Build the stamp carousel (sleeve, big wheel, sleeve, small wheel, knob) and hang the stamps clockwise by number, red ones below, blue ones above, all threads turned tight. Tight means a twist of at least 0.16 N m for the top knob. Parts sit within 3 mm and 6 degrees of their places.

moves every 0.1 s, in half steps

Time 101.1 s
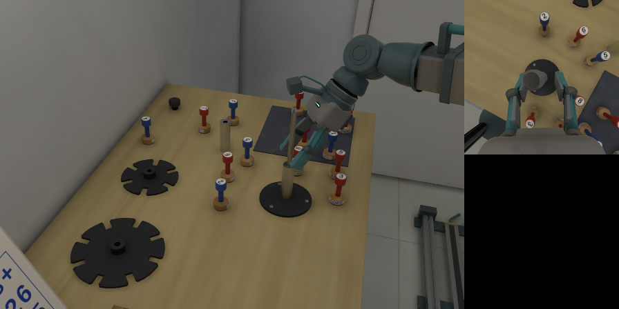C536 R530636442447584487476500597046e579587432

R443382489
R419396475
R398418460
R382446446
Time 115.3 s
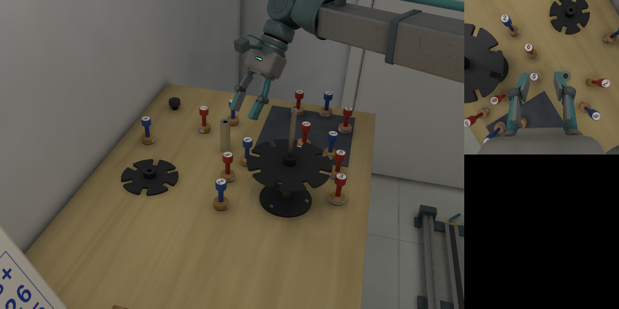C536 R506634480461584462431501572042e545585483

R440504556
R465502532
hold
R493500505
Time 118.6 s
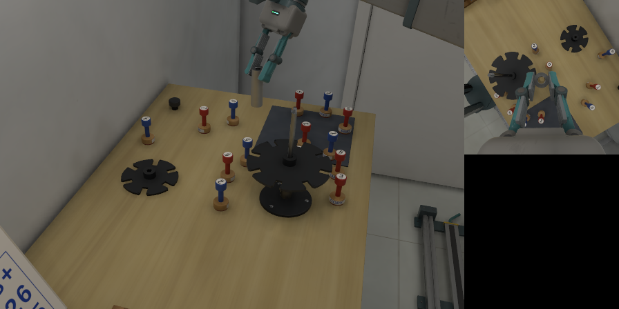C536 R514602461461584462431500572023e553559466

R554394418
R565422412
R572454407
R566484420
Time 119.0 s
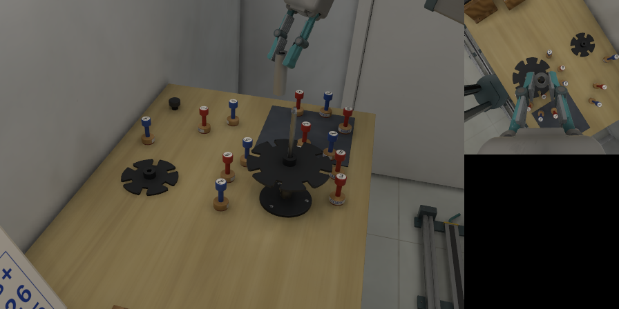C536 R524590448461584462431500572023e562547454

R551502439
R530506463
hold
R505502493
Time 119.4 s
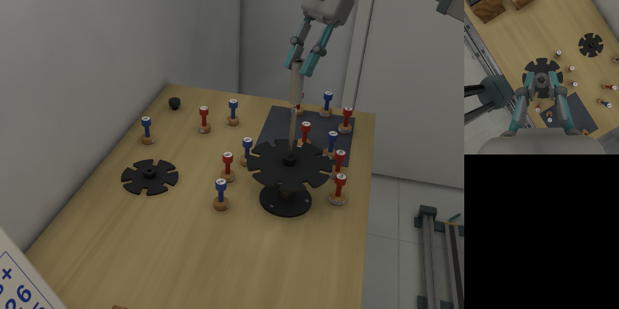C536 R530591442461584462431501572023e569548446

hold
hold
R500510500
R502518500
R502528500
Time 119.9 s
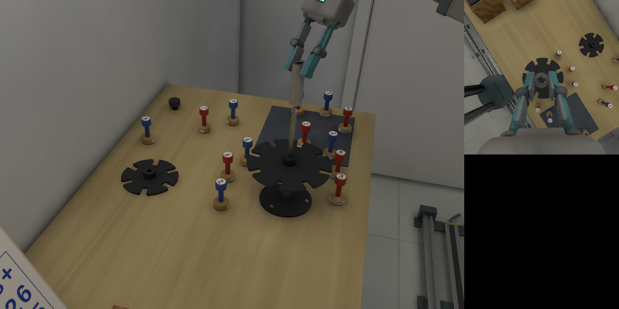C536 R530592442461584462431501572023e569549446

R502534500
R500544500
R500554500
R500576500
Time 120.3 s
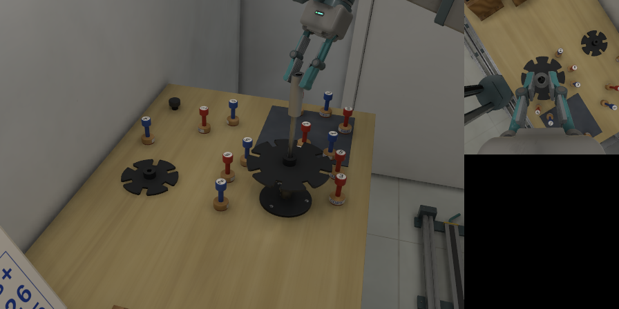C536 R530598442461584462431501572023e569554446

R500596500
R500606500502500500500
R500606500
R500584500
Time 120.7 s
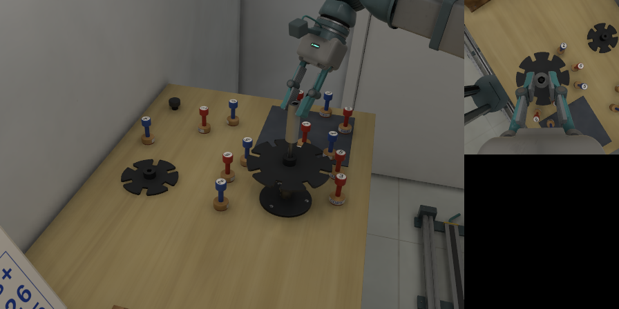C536 R530614442461584462431501572023e569567446

R502560500
R502532500
R502516500500500500516
hold
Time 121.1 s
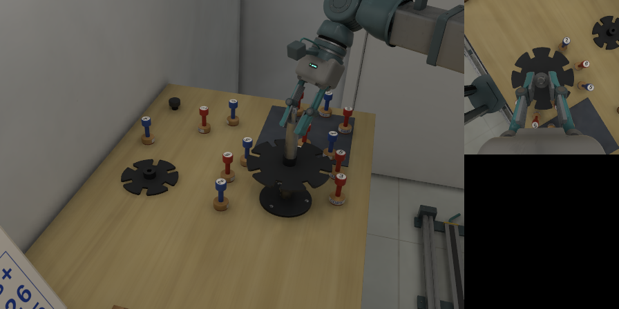C536 R530621442461584462431500572023e570573445

hold
hold
hold
hold
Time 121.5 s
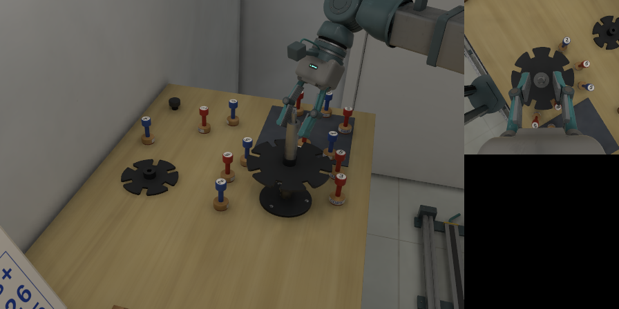C536 R530621442461584462431500572039e570573445

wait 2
R505488507500502500507
R513480518502504498500
R523486539505512495500
R528502558507520491500
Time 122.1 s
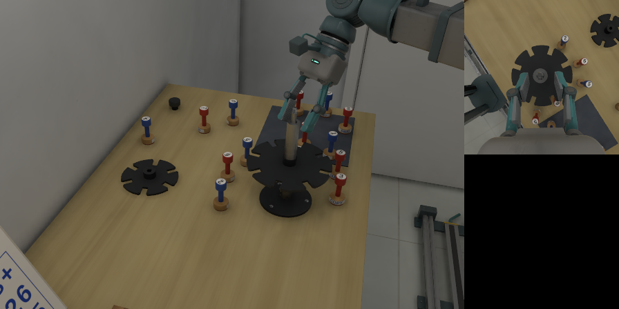C536 R531619444461585464432500573046e571571447

R522528573510530486500
R507546578512538484500
R470554564513542482500
R434552545513544480500
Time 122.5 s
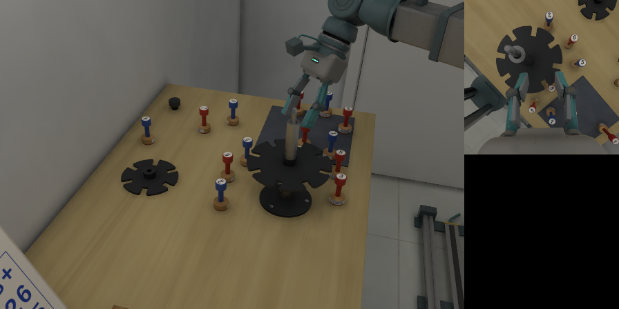C536 R533625455462589475446501584046e571574451

R399548527513542480500
R377544514511542478500
R363544506509542478500
R359542503507542479500
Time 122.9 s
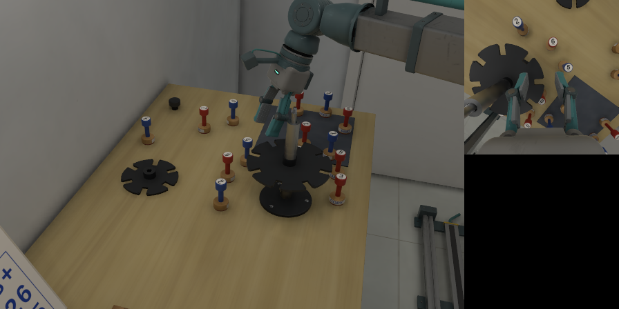C536 R516632458469594489467501594046e552577449

R358542501507542479500
R359540503505542479500
R359542503504542477500
R357542503502542477500
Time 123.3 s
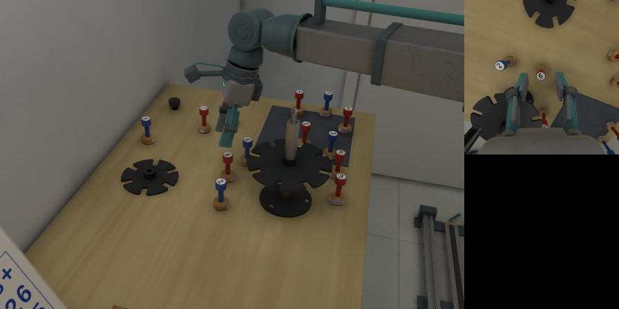C536 R494639459479598497489500599046e527581446

R356542501500542478500
R357542503498542478500
R361542502498542478500
R369540503496540478500
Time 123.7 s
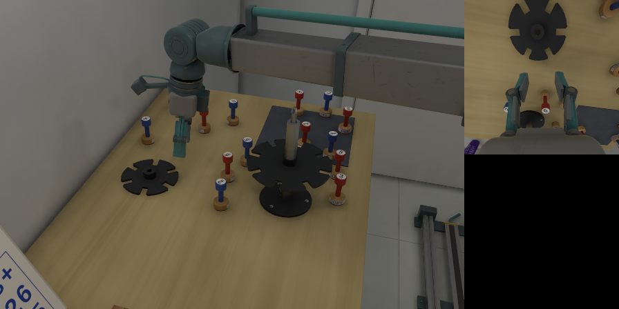C536 R472645459491600501512500599046e499586447

R391532501497532482500
R419524503498524488500
R454514501
R478506500
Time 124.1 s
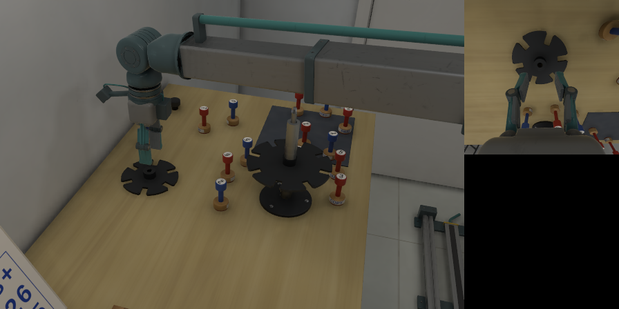C536 R457650459500600500527500596046e480590448

hold
R498500500
hold
hold
R500520500
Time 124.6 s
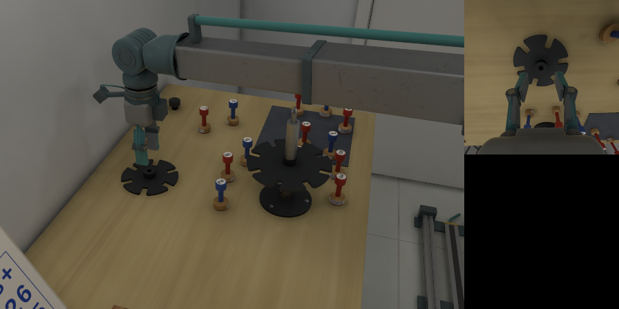C536 R456650459500600500527500596046e478591448

R498538498
R498556498
R498558498
R498550498
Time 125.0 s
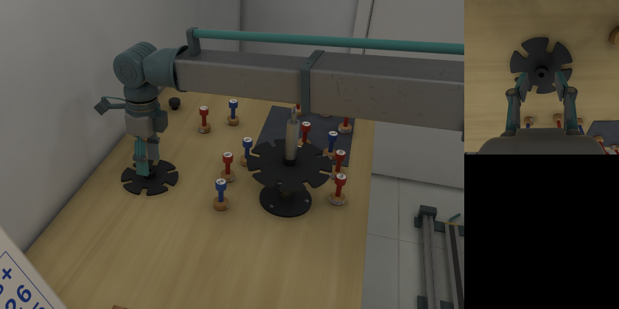C536 R456658459500600500527500596046e478597448

R500540500
R500524500
R500514500500500500473
R500508500
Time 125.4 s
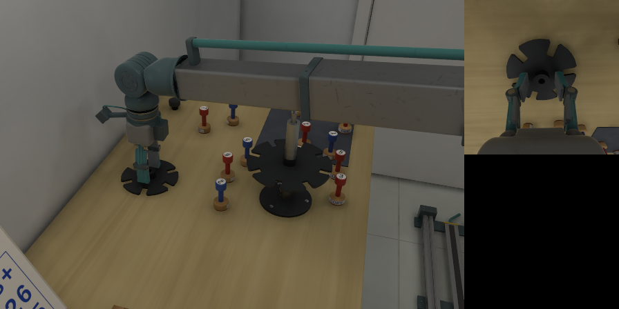C536 R456662459500600500527500596044e478601448

hold
hold
hold
hold
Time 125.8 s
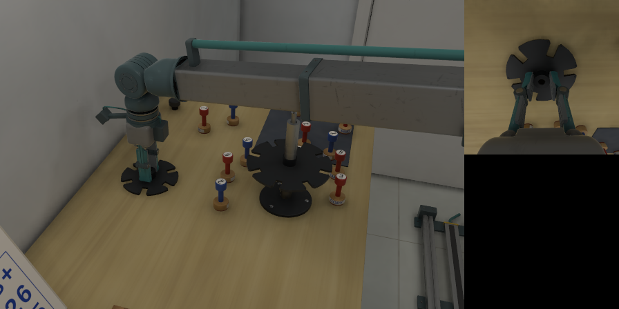C536 R456662459500600500527500596027e478602448

hold
R504484499
R510466498
R533436491
R560414484500500500490
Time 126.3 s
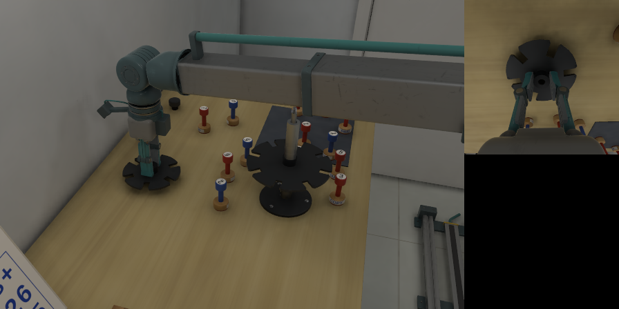C536 R458657459500600500527500596027e479598448

R583398476
R597392474
R601388473
R605390471
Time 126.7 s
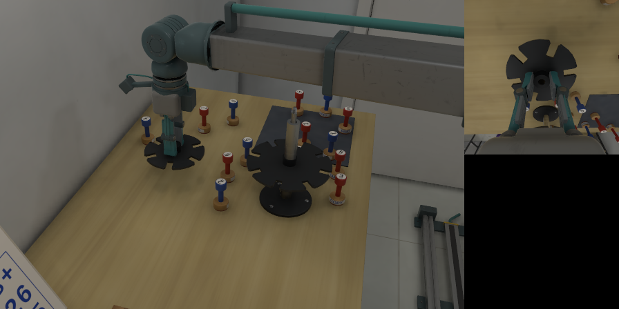C536 R473640455499600500527500596027e493583444

R605390471
R605390471
R605390473
R605390473
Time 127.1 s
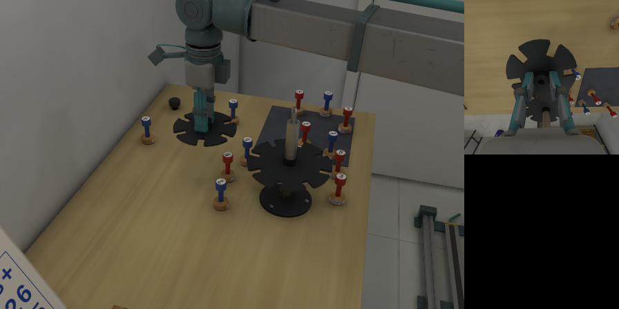C536 R489622450499600500527500596027e509568439

R605390473
R607392471
R611400470
R617412469
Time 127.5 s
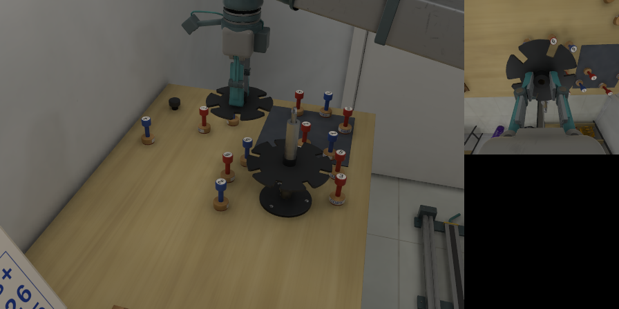C536 R504608447499600500527500596027e525554434

R625446470
R627480471
R610508476
R580520483
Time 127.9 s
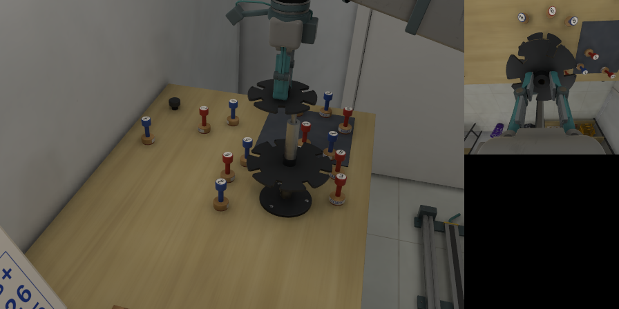C536 R523602442499600500527500596027e544549429

R547518490
hold
hold
hold
hold
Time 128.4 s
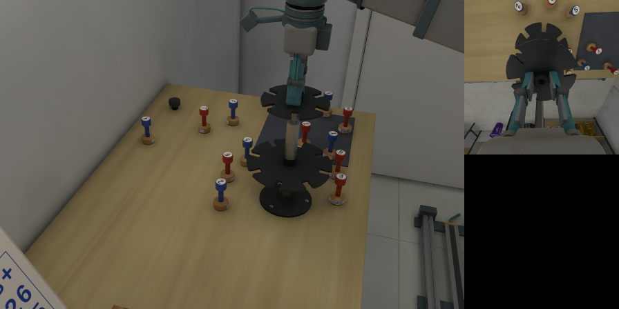C536 R529604441500600500527500596027e550551428

R500508500
R500516500
R500524500
R500528498
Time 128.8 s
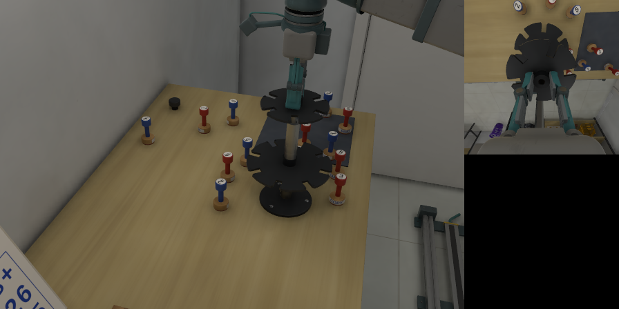C536 R529606441500600500527500596027e550553428

R500528498
R500528498
R500528500
R500528500
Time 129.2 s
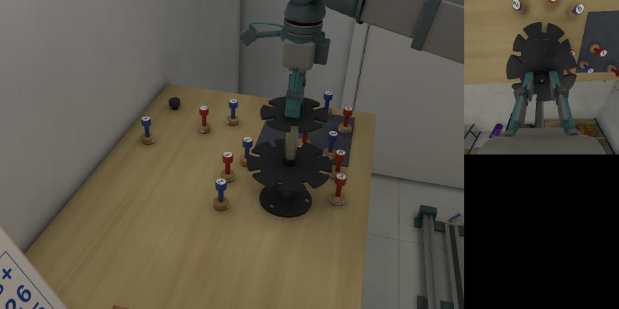C536 R529611441500600500527500596027e550556427

R500526500
R500520500
R498514500
R498508500500500500516
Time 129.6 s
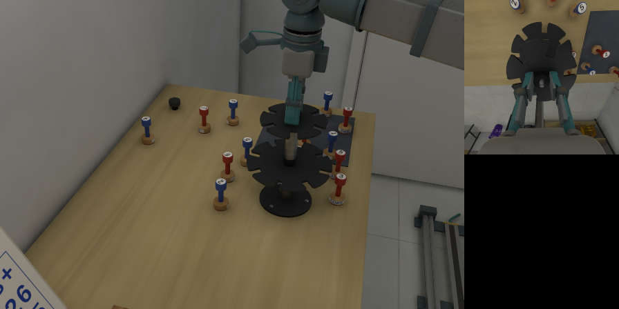C536 R529614441500600500527500596027e550559427

hold
hold
hold
hold
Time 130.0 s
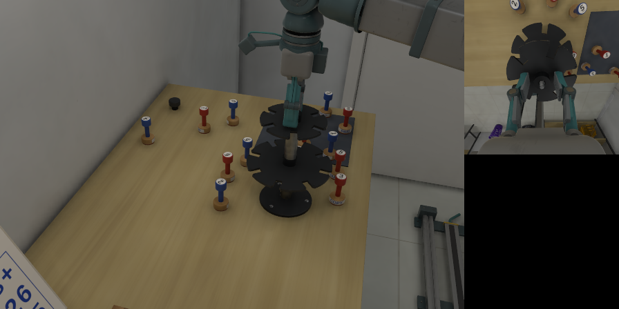C536 R528614441500600500527500596043e549560427

hold
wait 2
R498484502500500500505
R491470508
R469464523
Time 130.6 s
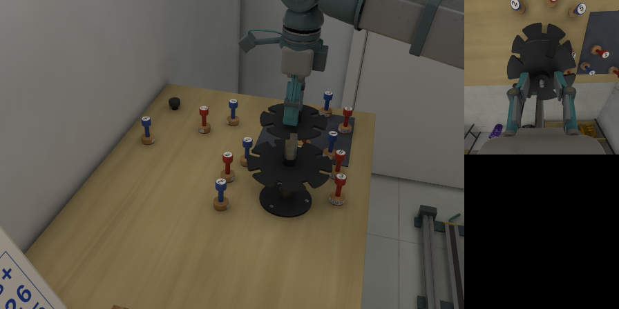C536 R528613441500600500527500596045e549558428

R444470543
R422490571
R412512593
R412534609
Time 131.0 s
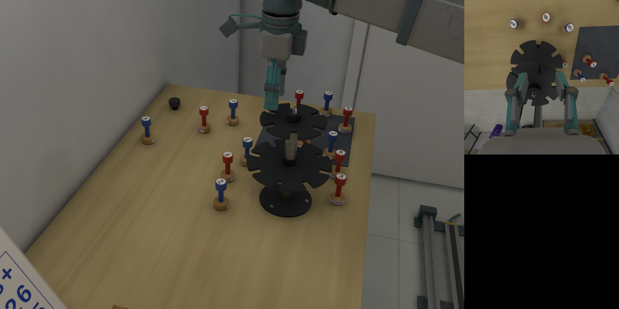C536 R518610450500600500527500596048e539556436

R418546619
R421552622
R423556622
R424556622
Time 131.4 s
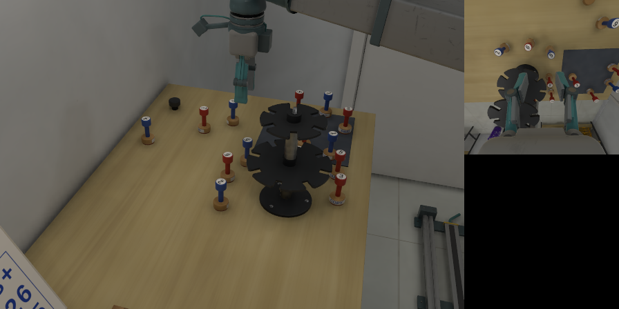C536 R505617468500600500527500596048e526562454

R424556622
R424556622
R423556624
R423556624
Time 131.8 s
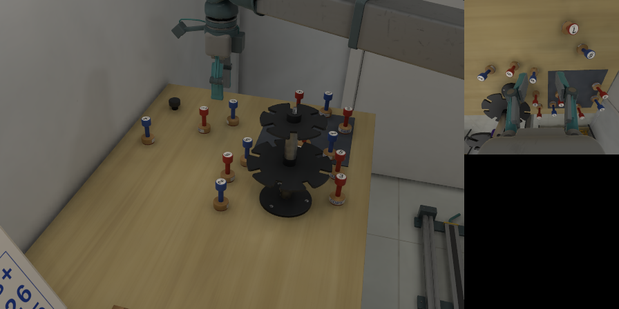C536 R493626487500600500527500596048e513570472

R423556624
R425556624
R425556624
R424554622
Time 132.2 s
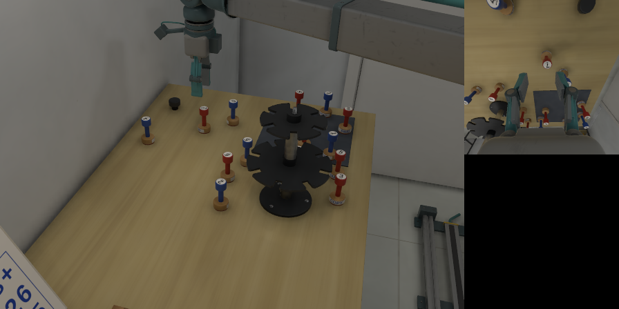C536 R481635507500600500527500596048e500577490

R424556622
R426556619
R427552615
R438544595
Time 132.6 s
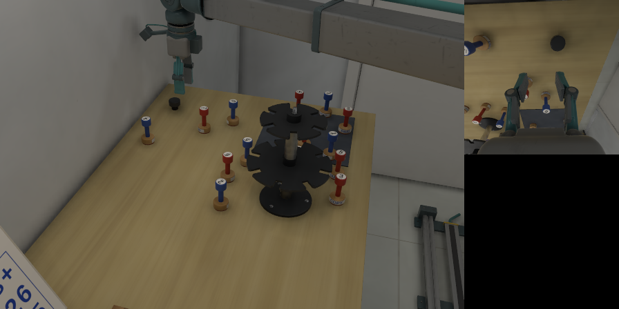C536 R471642523500600500527500596048e488585509

R455532572
R474520543
hold
hold
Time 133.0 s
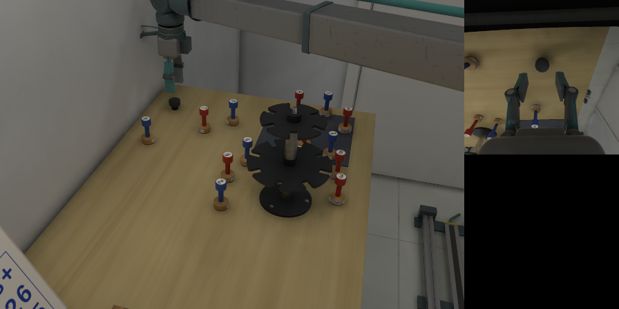C536 R464648534500600500527500596048e482589517

R498500502
hold
hold
R498518500
R496538501
